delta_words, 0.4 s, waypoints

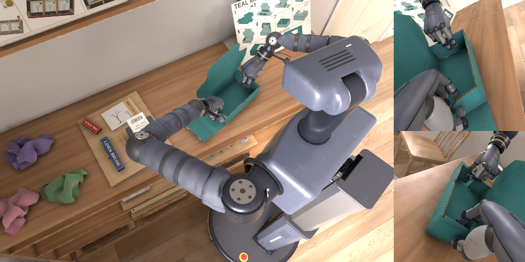R 228 1131 801, -7 100 -3, -76 -8 -64, 3, tips 14 37 123, 24 54 124, 5 56 124, -10 43 54, -22 42 51. L 79 1136 639, 15 99 -2, -53 7 -85, 1, tips 17 -33 107, 19 -51 108, 6 -45 63, -10 -43 56, -22 -42 51. Base. Camera 1171, -1 90 44, 100 1 0

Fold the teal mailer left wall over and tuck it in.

R left 1 down 11 near 2 tipnear 1 tipright 1 close 3t504524490i497487495m500488494r501499503l501500500 L left 17 up 44 near 4 tipaway 0 open 28t498518504i497477500m500501508r500501504l501503507 B500500500
